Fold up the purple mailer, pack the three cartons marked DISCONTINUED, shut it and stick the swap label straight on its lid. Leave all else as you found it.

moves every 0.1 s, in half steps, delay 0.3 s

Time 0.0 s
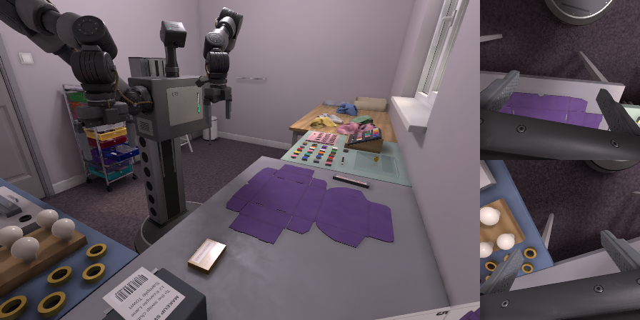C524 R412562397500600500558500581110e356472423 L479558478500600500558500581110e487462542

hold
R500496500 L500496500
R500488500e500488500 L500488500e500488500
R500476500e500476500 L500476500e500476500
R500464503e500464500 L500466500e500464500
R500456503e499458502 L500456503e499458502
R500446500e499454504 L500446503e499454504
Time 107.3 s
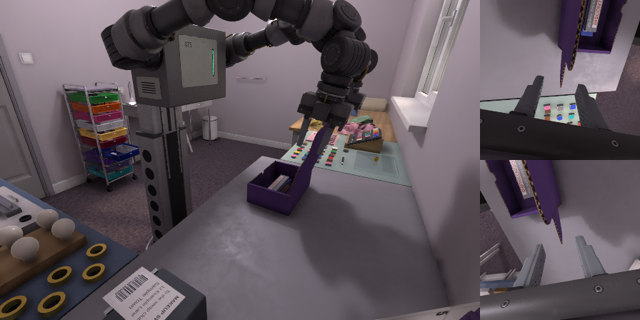C524 R545554387482598511582521447044e496466390 L580555444482598511421479558046e549470484

R490546503500500500460 L491544506500498500460
R493526502500500500460 L493528502500500500460
R499508502500500500460 L497510500500500500460
R499500502500500500460 L500500500500500500465
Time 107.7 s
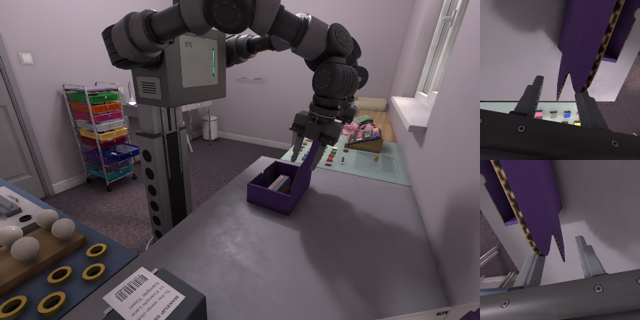C524 R542567389482598510582520447044e495474386 L578567446482598511417479551046e555477489

R499500502
hold
hold
hold
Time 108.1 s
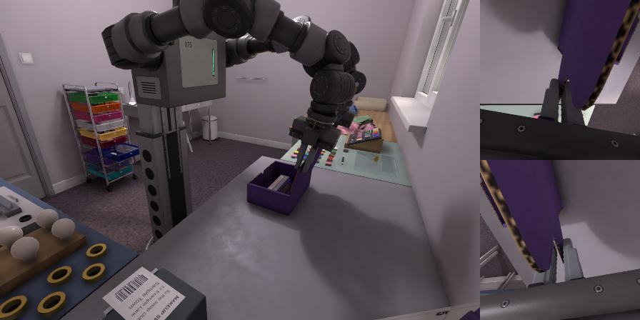C524 R542568389482598510582520447004e495475385 L577568446482598511417479551003e555478489

R500498500498504499500 L499500502500496500500
R494498505493532502500 L492498504505468496500
R490496510489560504500 L485496507510438493500
R487496515487574508500 L481496506513422492500
R488496516487578508500 L479496502513420492500
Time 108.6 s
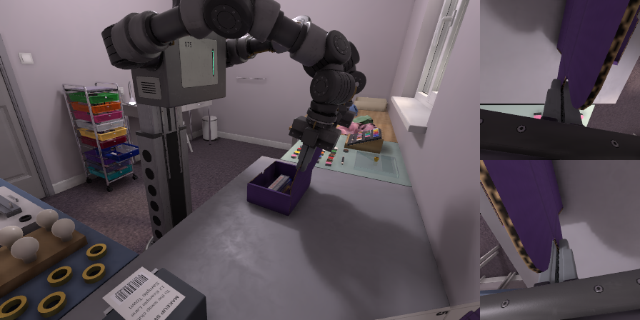C524 R542568389482598510582521446002e495475385 L577568446482598511416479550002e555478489

R491496518487580508500 L478496499515420493500e504496508
R495496521487578508500e496500495 L480498497515420493500e500492503
R497496520487578508500e500490503 L480498493515420493500e499494502
R501498523485580507500e500492503 L480498490514418491500e497496498
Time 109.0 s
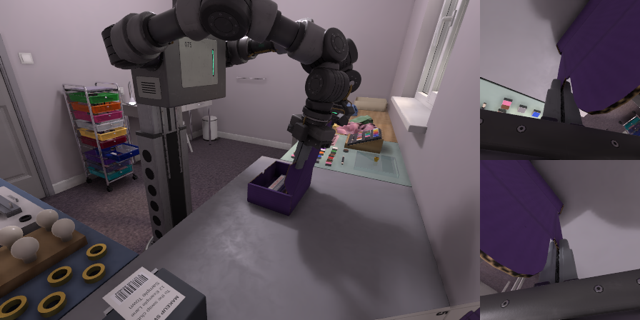C524 R540567392483598510539516409002e493477381 L573567447483598511402483494002e558478493

R502500524484582501500e493498490 L478500489511416488500e504496508
R498502526482582494500e485496479 L476502489506414482500e512490521
R492504524480566483500e473496465 L474504495496432475500e523490539
R486508522479544472500e468498459 L473508503487454470500e529494551
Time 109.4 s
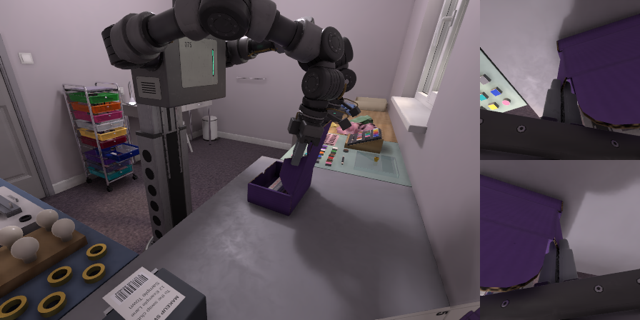C524 R539567396483598510489508401002e493476382 L570567446483598511417491445002e558477493

R479514519474522461500 L473514510479476462500
R474520518472508454500 L472520514473492455500
R474526515471500451500 L473526517473500453500
R476530512473498453500 L475530517474502454500
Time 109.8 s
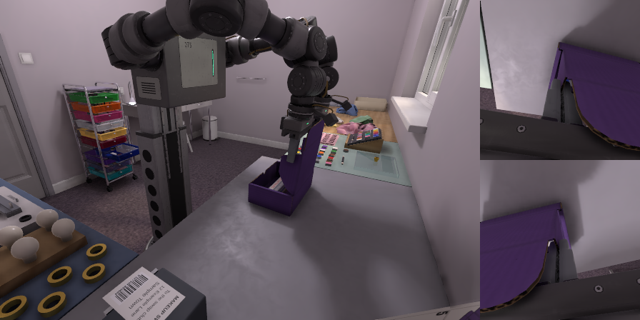C524 R537568402500600499444499417002e487475373 L564567446500600501454501411002e563475503

R477534511472498454500 L479534515476502455500
R478538509470498456500e551534555 L482536514476502455500
R480540510472498460500e573528596 L482538514479502457500e452534410
R481538509475496464500e585526635 L483536513481502461500e431528392
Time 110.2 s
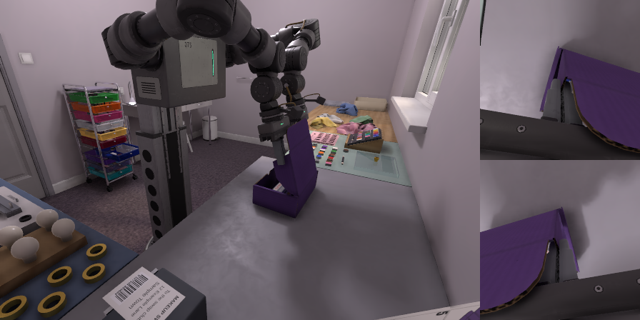C524 R532572405530594482443502418002e485477371 L559572448530594482454498411002e565477506

R489524504484498478500e559518606 L490522507489502477500e444516421
L496508502498500493500
R501502498
R501502498500500500500 L501500498
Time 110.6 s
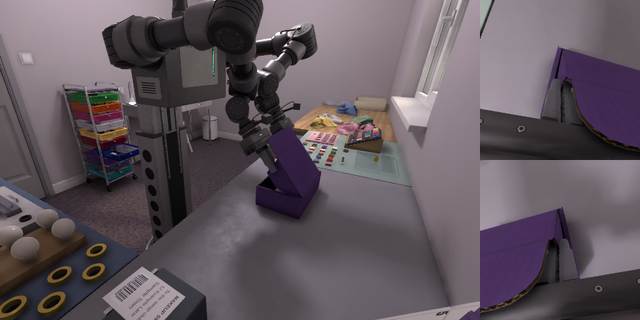C524 R528579407557574466446503416002e500483390 L555579451557575466451498413002e555484488

hold
hold
L501500498500500500516
hold
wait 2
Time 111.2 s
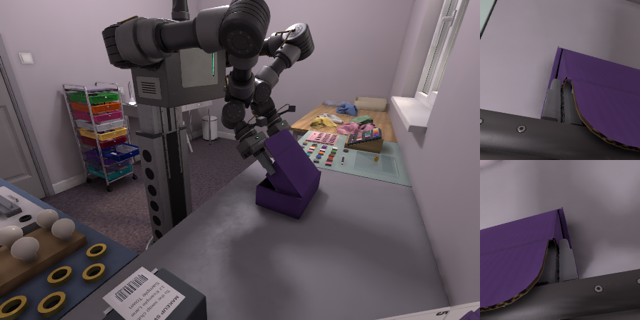C524 R527580407560572464446502416002e502484396 L554580451559572464450498413002e552484485

L499498502
L491490506503500502500e490476493
L484478511505502504500e483450490
L480456520510510507500e495428514
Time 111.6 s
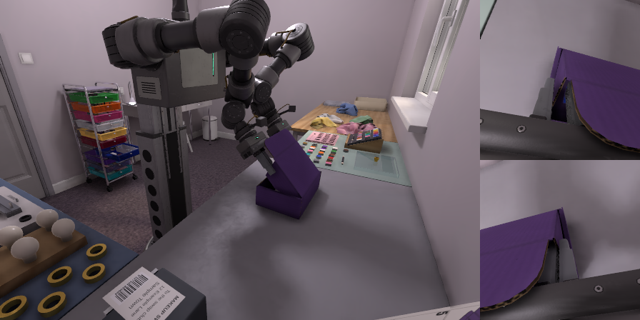C524 R527580407560572464446502416002e502484396 L554580451559572464450498413018e552484485

L483436530517520510540
L502426544527538507540
L521426555532556504537
L529420541533570502500
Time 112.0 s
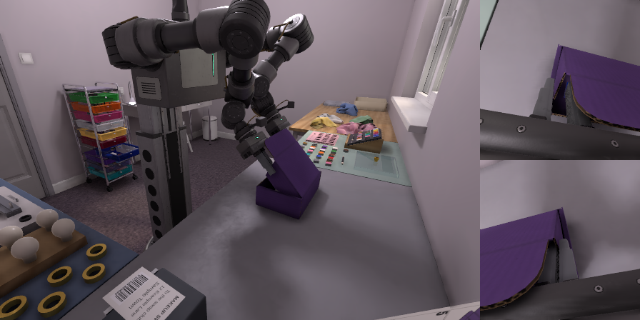C524 R527580407560572464447502416002e502484396 L552575454556575465448500415018e550475485

L518406496532580501500
L508404446529586501500e512450601
L499428407524590501500e498472536
L496464385518596499500e500504487
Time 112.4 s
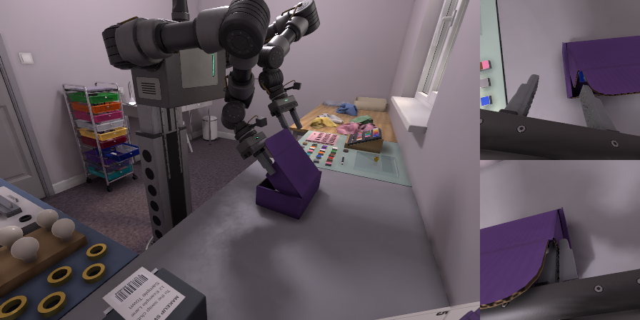C524 R528580407560572464446502416002e502484396 L554560463541584465421514440060e563460513

L495510372513604500500e502538450
L492538380506594499500
L480546406501566498500
L466540442500534497500
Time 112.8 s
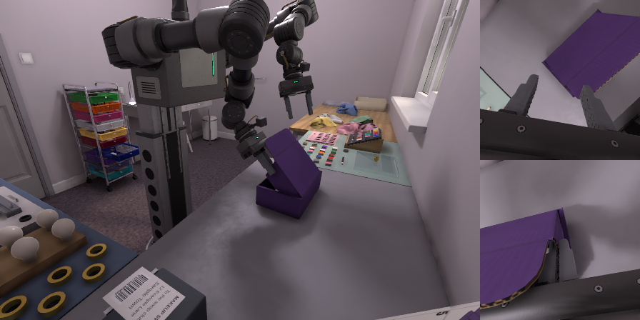C524 R527580407560572464446502416002e502484396 L554545447518591462402521503060e564454523

L448532479
R500502500502500501516 L447522501497504498500
L468510506
R499502502
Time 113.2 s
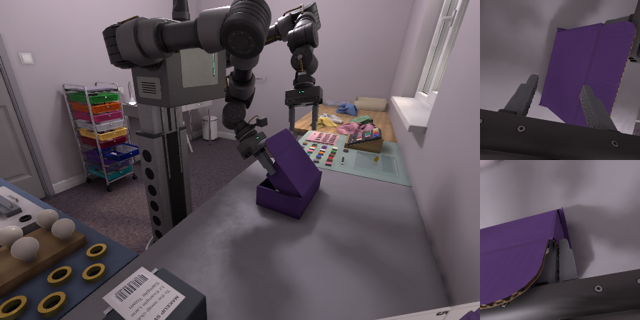C524 R528580407560572464446502416002e503484396 L550553427499592461416520550060e563463509

L500502500
hold
L499502502
R496492502
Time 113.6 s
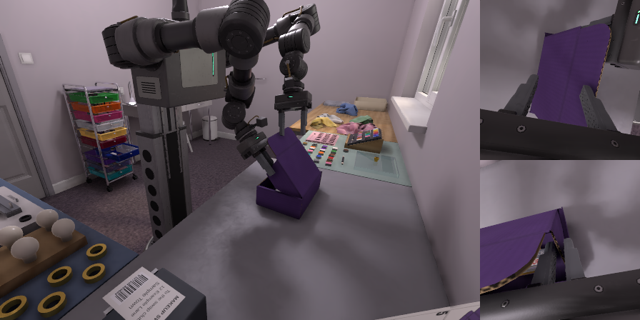C524 R528580407559572464446502416018e502484395 L543556427499592460417522551060e562464507

R487476508500500503500e505460526
R476466512501496508500e501438526 L500500500
R466464512504490515500e482438487 L498498496
R464472505507480515482 L498496489
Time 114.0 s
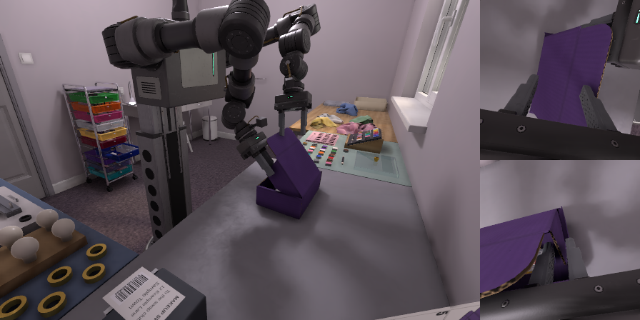C524 R527580407559572464446502416018e502484396 L543556427499592460417522551060e562464507

R470488490509470512500 L497496480
R475500479510464507500 L497494473502500501500
R478506476510460503500 L496494472
R477504478510460503500 L497492473
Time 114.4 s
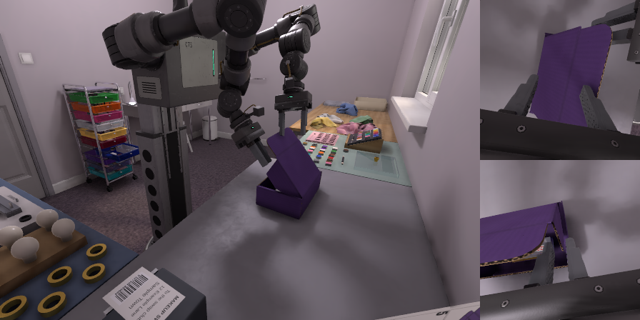C524 R521573410556578470453500412018e499473393 L543555427499592460417522551060e562464507

R479502477509460502500e313598352 L497492478
R481502481511454498500e304600382 L497492480
R485506479512450494500 L497494483
R487506480513448492500 L497496483502500501500
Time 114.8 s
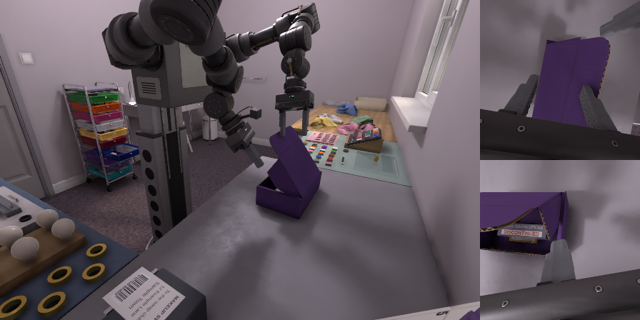C524 R516574405557581491477505403000e473482359 L543554421499592461417521552060e560464503

R492506484514446491500 L499494484
R502518497518436476500
R514530508521426458500
R524540515522422447500e478566506
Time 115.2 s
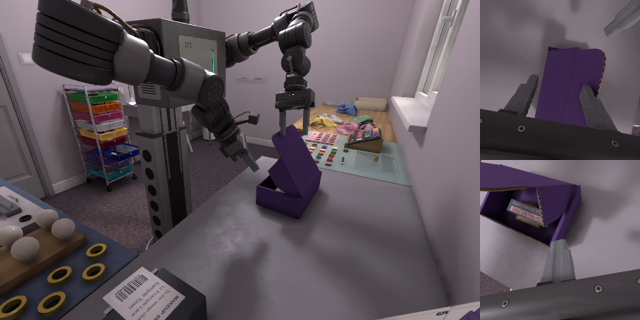C524 R513575401557580520516513402000e433499341 L542553417498592461417520552060e557464499

R533548522524422438500e530572517
R536552529523434442500e561574525
R529546534515460463500e560564527
R524536535506482482500e543544522
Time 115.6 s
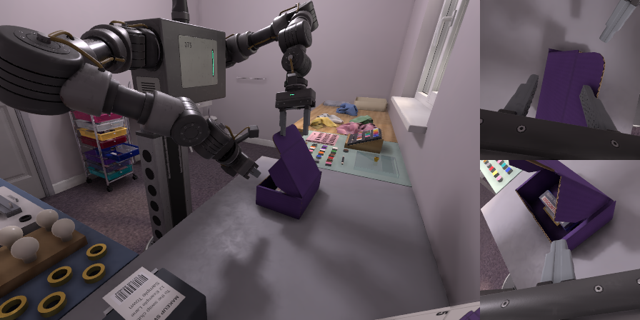C524 R516581404556557561567513427000e428513341 L542552416498592461417520552060e557464499

R519528531
R511524523
R506522512
R504518505
